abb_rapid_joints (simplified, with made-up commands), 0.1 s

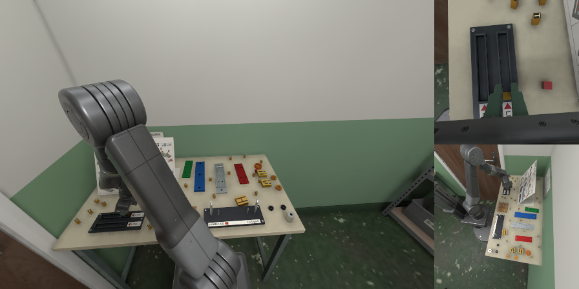R joints -52 37 99 34 27 113, 352 382 46, 0 42 -91, 100 0 0, 12. Torso joints 418. Base. Camera -81 -4 678, 83 -6 -56, -7 -100 0
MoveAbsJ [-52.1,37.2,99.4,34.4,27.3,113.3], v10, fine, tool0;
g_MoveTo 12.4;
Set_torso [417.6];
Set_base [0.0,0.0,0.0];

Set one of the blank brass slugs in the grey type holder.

MoveAbsJ [-52.0,37.9,99.6,35.6,26.6,111.9], v50, fine, tool0;
g_MoveTo 0.0;
Set_base [0.0,0.1,0.0];
